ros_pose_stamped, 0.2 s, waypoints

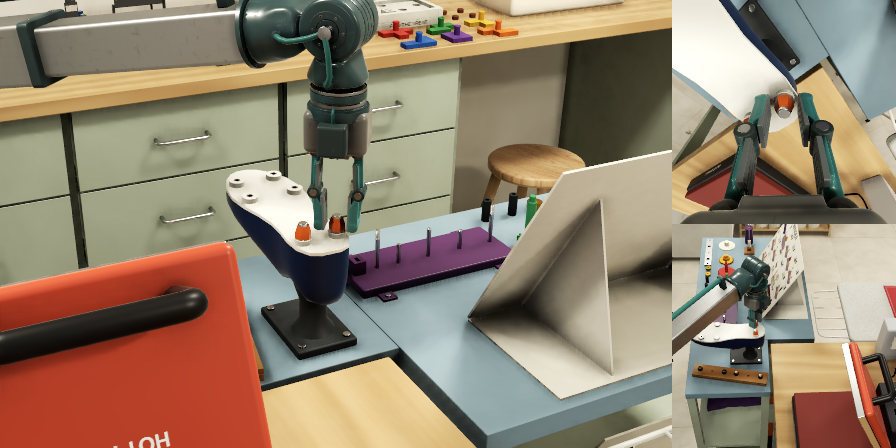R 694 -699 171, 0 0 -100, 80 -60 0, 26. Base. Camera 215 -1620 667, 41 80 -44, 89 -46 1
pose: {position: {x: 0.6938, y: -0.6992, z: 0.1712}, orientation: {x: -0.895, y: -0.447, z: 0.000, w: 0.001}}
gripper: {position: 0.0256}
base: {forward: 0.0000, left: 0.0000, turn_left: 0.000}

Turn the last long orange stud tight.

pose: {position: {x: 0.6938, y: -0.6991, z: 0.1713}, orientation: {x: -0.734, y: -0.679, z: 0.000, w: 0.000}}
base: {forward: -0.0002, left: 0.0000, turn_left: 0.000}
